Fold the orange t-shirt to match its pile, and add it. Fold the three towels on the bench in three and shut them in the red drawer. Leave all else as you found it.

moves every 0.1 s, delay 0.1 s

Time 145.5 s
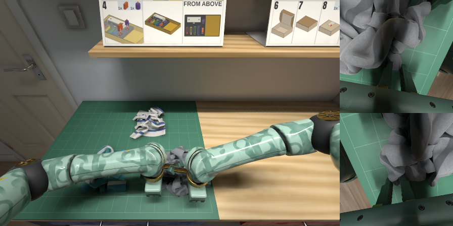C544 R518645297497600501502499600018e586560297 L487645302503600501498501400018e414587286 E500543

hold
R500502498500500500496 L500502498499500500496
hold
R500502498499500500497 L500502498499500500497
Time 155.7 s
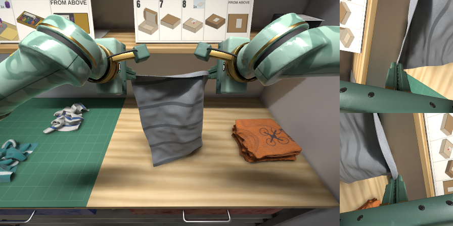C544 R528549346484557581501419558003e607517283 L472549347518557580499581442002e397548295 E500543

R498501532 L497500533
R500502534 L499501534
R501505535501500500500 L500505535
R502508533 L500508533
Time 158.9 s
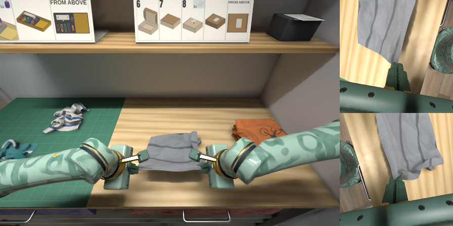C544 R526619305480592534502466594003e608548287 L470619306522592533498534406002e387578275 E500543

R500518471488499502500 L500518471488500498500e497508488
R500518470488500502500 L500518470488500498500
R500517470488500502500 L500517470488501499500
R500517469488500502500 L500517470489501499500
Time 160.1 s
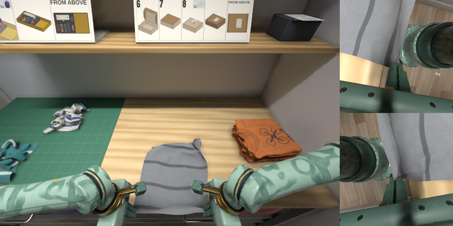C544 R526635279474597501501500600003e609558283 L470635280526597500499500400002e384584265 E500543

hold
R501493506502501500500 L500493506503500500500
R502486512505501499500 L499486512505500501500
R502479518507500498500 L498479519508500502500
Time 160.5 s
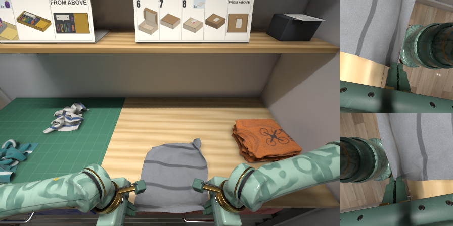C544 R526633281474597503502498600003e609557283 L469633281526597502499503400002e384583266 E500543

R502474523510500498500 L498474524510500502500
R503471526511500498500 L498471526511500502500
R503471526511501498500 L498471527512500502500
R503471526511501498500 L498471527512500502500
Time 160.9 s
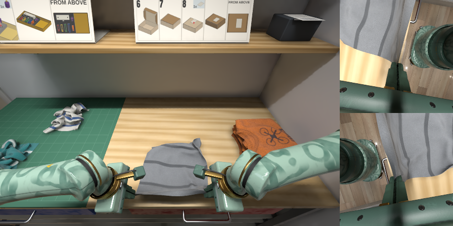C544 R527621290477596517502483599003e610550284 L469621291524596516499517401002e385579271 E500543

R503470527511500498500 L498471527511500502500
R503470527511500498500 L498470527511500502500
R503470526511501498500 L497470526510500502500
R503469526510501498500 L497470526510499502500
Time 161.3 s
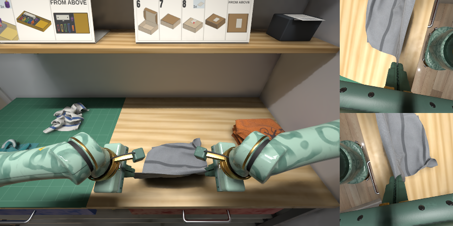C544 R528609302479593532502468595002e610542285 L469609303522592531498533405002e386573277 E500543

R501468526509501499500 L499469526509499501500
R501468525509501500500 L499468526510500500500
R501468525510500499500 L499468525510500500500
R501468525510500499500 L499468525510499501500e504489509
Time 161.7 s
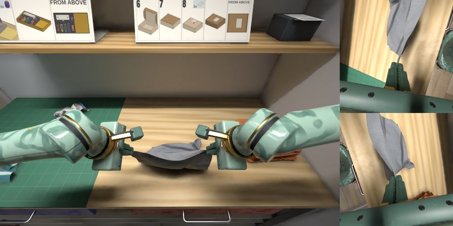C544 R529595313481588544502455589002e611534284 L468595314521587544498545411002e387566282 E500543

R501469525509500499500 L500468525509499501500
R501470526509501500500 L500470526509500501500
R501470526510501500500 L499470526510500500500
R501470527510500499500 L499471527510500500500
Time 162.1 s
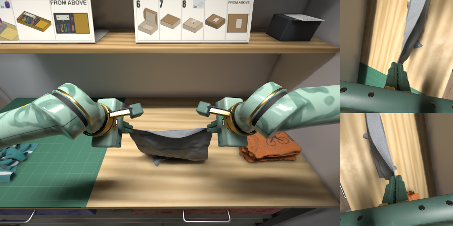C544 R530582324483581556502444583002e611528284 L468582325519581555498557418002e389561286 E500543

R500471527509500499500e499488499 L500472527509500500500
R500474528509500500500e496490500 L500474528509499501500
R501475529509500500500 L500475529509499500500
R501476530508500500500 L500476530508500500500
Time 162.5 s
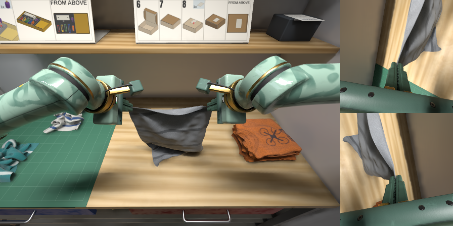C544 R530569337484573567501432574002e610523283 L468569338518573566498568426002e391556290 E500543

R501476531507500500500 L500476532508500500500
R500478532507500500500 L500478532507500500500
R500479533507500500500 L500479533507500500500
R501480534507500500500 L500479534507500499500
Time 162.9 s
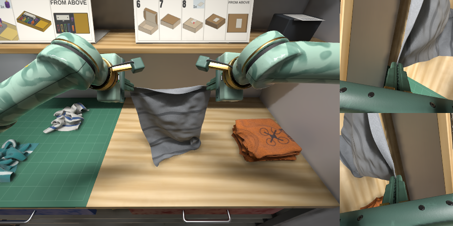C544 R530560351484566573501426567002e607522285 L468560352518566573498574433002e395555293 E500543

R501481534507500500500 L500480534508500499500
R500483531507500501500 L500483531507500500500
R500486527506500501500 L500486527506500500500
R500489521505500500500 L500489521505500500500
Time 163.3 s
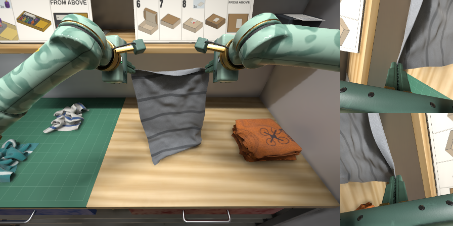C544 R531553364484560578501421561002e605522287 L468553365518560578498579439002e399554295 E500543

R500493514 L500493514504500500500
R500496507502500500500 L500496507
hold
hold
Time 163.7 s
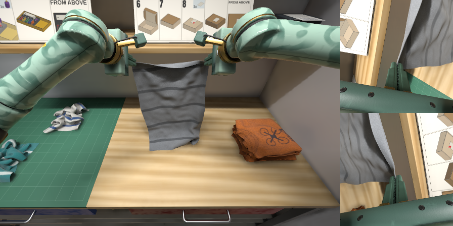C544 R531551369484557581501418558002e603523289 L468551370518557580498582443002e401554296 E500543

hold
hold
hold
hold
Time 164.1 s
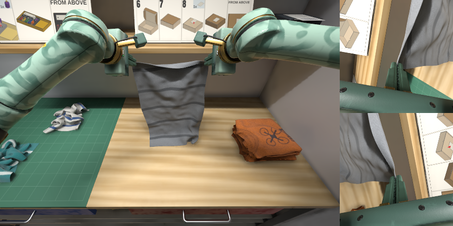C544 R531551369484557581501418558002e603523289 L468551370518557580498582443002e401554296 E500543

hold
hold
hold
hold
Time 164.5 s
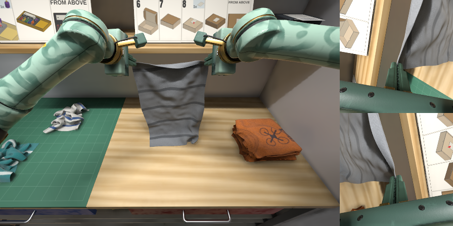C544 R531551369484557581501418558002e603523289 L468551370518557580498582443002e401554296 E500543

hold
hold
hold
hold
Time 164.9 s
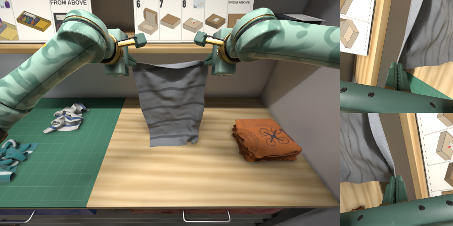C544 R531551369484557581501418558002e603523289 L468551370518557580498582443002e401554296 E500543

hold
hold
hold
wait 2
R500493496501500500500 L499493496501500499500
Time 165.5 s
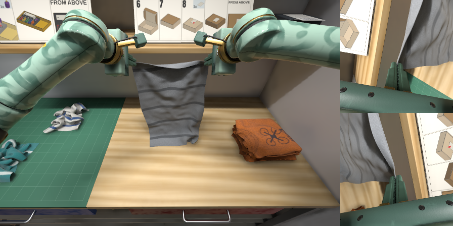C544 R531551369484557581501418558002e603523289 L468551370518557580498582443002e401554296 E500543

R501486491 L499486492
R501479486502500500500 L499479486502500500500
R501475482502500500500 L499475482502500500500
R501474480502500500500e507483489 L499475480502500500500
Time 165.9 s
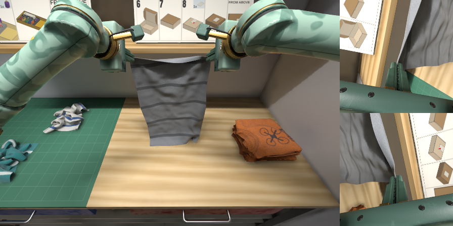C544 R531545365484555582501417556002e604521287 L468544366519555582499583445002e400552296 E500543

R501475479502500500500 L499475479502500500500
R501476477502501500500 L499476478502500500500
R501478476502501500500 L498478477502500500500
R501480476502500500500 L498480476502500500500e496487498
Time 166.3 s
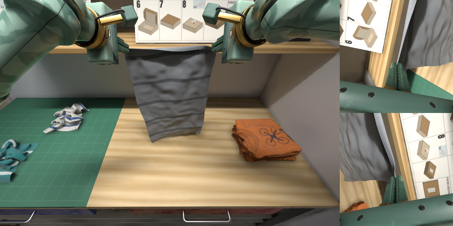C544 R531534356484552584502415553002e607514283 L467534357519552583499585447002e398545296 E500543

R501481475502500500500 L499481475502500500500
R502484476502500499500 L499484476
R501487478 L498487478501499500500
R501490483501500500500 L498491483501499501500
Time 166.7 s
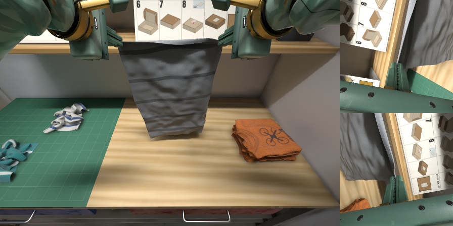C544 R532527345484550585501414551002e609510278 L467527347520550585500586449002e395539295 E500543

R501493488 L498494488
L499497494
hold
R501500500
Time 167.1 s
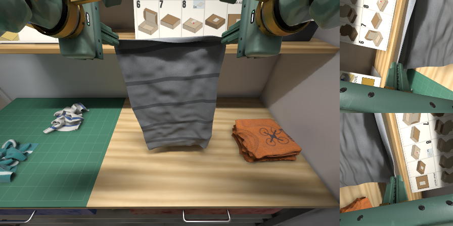C543 R531525341483549585501414550002e610508276 L466525342519549585499587450002e394535294 E500543

hold
hold
hold
hold
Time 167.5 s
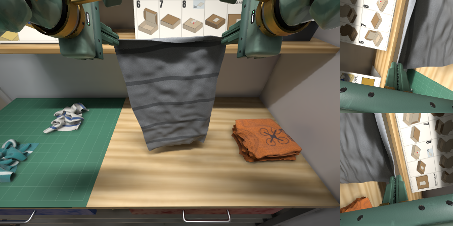C544 R531525341483549585501414550002e610508276 L466525342519549585499587450002e394535294 E500543

hold
hold
hold
hold
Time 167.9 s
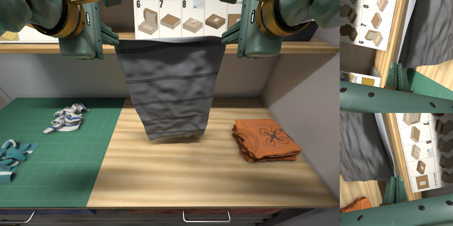C544 R531525341483549585501414550002e610508276 L466525342519549585499587450002e394535294 E500543

hold
hold
hold
hold
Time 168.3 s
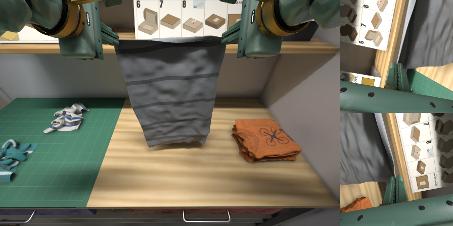C544 R531525341483549585501414550002e610508276 L466525342519549585499587450002e394535294 E500543

hold
hold
hold
hold
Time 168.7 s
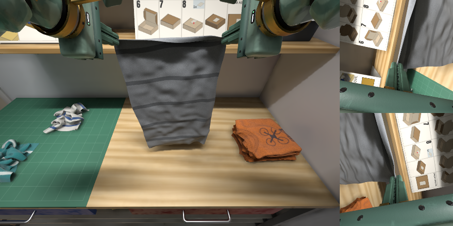C544 R531525341483549585501414550002e610508276 L466525342519549585499587450002e394535294 E500543

hold
hold
hold
hold
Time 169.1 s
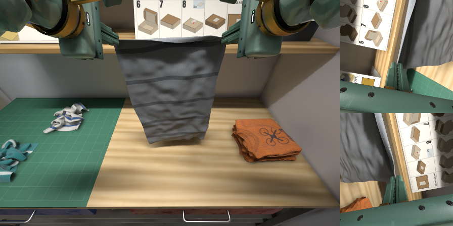C544 R531525341483549585501414550002e610508276 L466525342519549585499587450002e394535294 E500543

hold
hold
hold
hold
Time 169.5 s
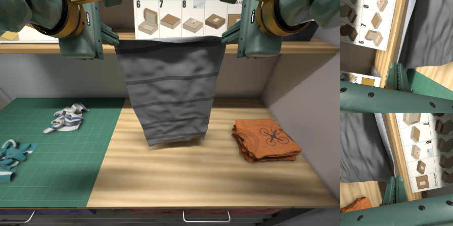C544 R531525341483549585501414550002e610508276 L466525342519549585499587450002e394535294 E500543

hold
hold
hold
hold
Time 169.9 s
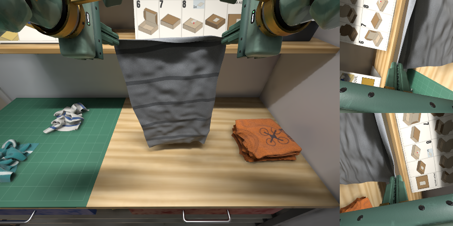C544 R531525341483549585501414550002e610508276 L466525342519549585499587450002e394535294 E500543

hold
hold
hold
hold
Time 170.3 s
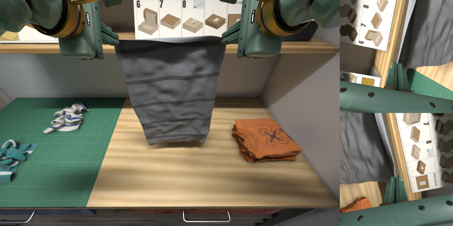C544 R531525341483549585501414550002e610508276 L466525342519549585499587450002e394535294 E500543

hold
hold
hold
hold
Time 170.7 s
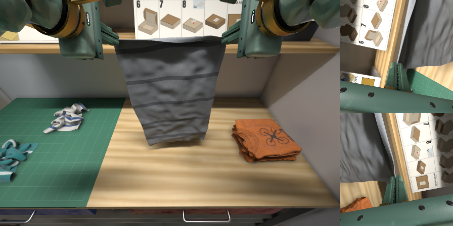C544 R531525341483549585501414550002e610508276 L466525342519549585499587450002e394535294 E500543

hold
hold
hold
hold
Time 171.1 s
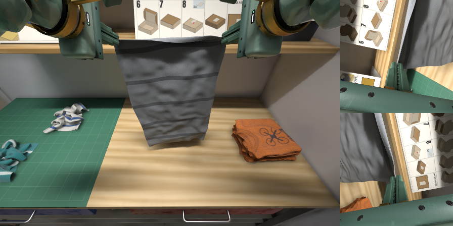C544 R531525341483549585501414550002e610508276 L466525342519549585499587450002e394535294 E500543

hold
hold
hold
hold
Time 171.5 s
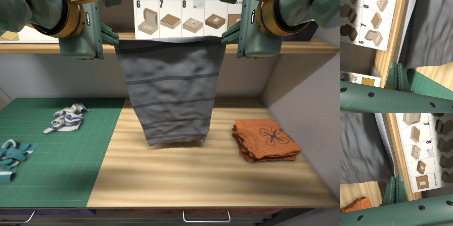C544 R531525341483549585501414550002e610508276 L466525342519549585499587450002e394535294 E500543

hold
hold
R501500511501501499500 L499500510
R500500523 L500500522
R500503536 L500502535
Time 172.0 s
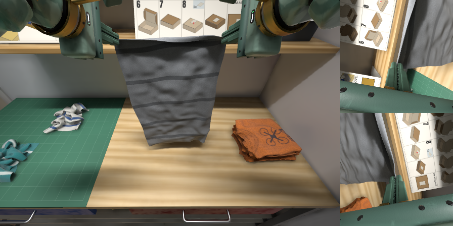C543 R531525342484549586501413550002e610508276 L467525344519549585499587450002e394536294 E500543

R501505544 L500504544
R501506547 L500506547
R501505546 L500506546
R501505539500500500500 L499505539
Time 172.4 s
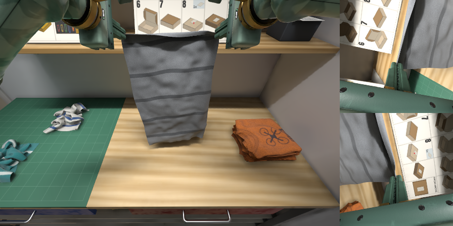C544 R531526359484550585501414550002e605512283 L467526360519550584499586449002e400541297 E500543

R501506528499500500500 L499506528499500500500
R501509506495500500500e494497503 L499509506495500500500
R501513485490501500500e500493497 L499513485491500500500
R501520467487501500500e506494493 L499519467487499500500
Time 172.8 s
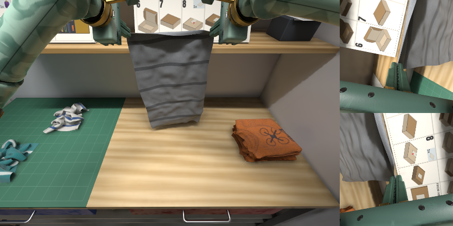C544 R532530369484554583501417555002e602513286 L467530370519554582499583445002e403543299 E500543

R501527457484500500500 L499526457484499500500
R501531455483500500500 L499531455483500500500
R500532457482500500500 L499532457482500501500e487497493
R500532458482500500500 L498533458481500501500
